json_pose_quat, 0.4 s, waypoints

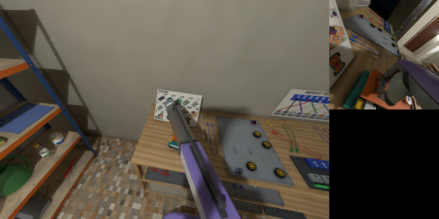R 736 157 911, 1 -1 -100, -37 -93 0, 19, tips 15 30 121, 24 63 123, 6 65 122, -8 29 64, -17 31 56. Base. Camera 40 186 1680, 75 13 -65, 17 -99 0
{"arm": {"position": [0.736, 0.157, 0.911], "rotation": [0.003, 0.983, -0.186, 0.004], "gripper": 0.019, "thumb": [0.015, 0.030, 0.121], "index": [0.024, 0.063, 0.123], "middle": [0.006, 0.065, 0.122], "ring": [-0.008, 0.029, 0.064], "little": [-0.017, 0.031, 0.056]}, "base": [0.000, 0.000, 0.000]}

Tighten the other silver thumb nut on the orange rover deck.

{"arm": {"rotation": [0.001, 0.989, -0.146, 0.002], "thumb": [0.014, 0.030, 0.121], "index": [0.024, 0.064, 0.123], "middle": [0.006, 0.064, 0.122], "ring": [-0.008, 0.028, 0.064], "little": [-0.018, 0.031, 0.056]}, "base": [-0.001, 0.001, 0.000]}
